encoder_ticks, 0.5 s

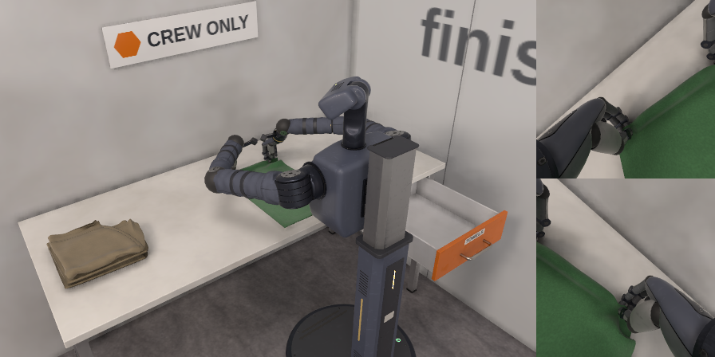R joints 79 22 -87 67 56 -61 50, 703 -108 816, -5 0 -100, 100 5 -5, 0, tips 18 46 121, 22 59 126, 5 55 124, -13 51 122, -27 53 109. L joints 76 22 -81 69 51 -65 51, 699 108 816, -5 0 -100, -100 1 5, 0, tips 18 -47 120, 20 -61 126, 4 -55 124, -13 -52 122, -28 -54 109. Torso joints 600. Base. Camera -920 952 1877, 72 -46 -51, -56 -83 -4
2950,2303,1060,2814,2682,1354,2617,0,18,46,121,22,59,126,5,55,124,-13,51,122,-27,53,109,2914,2300,1123,2828,2626,1304,2630,0,18,-47,120,20,-61,126,4,-55,124,-13,-52,122,-28,-54,109,600,0,0,2048

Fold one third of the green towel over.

2968,2329,1065,2879,2659,1330,2658,0,22,79,100,20,31,113,5,44,119,-13,50,122,-27,52,109,2939,2325,1114,2891,2617,1285,2666,0,21,-77,101,19,-34,114,5,-45,119,-13,-51,122,-28,-53,109,599,0,0,2048
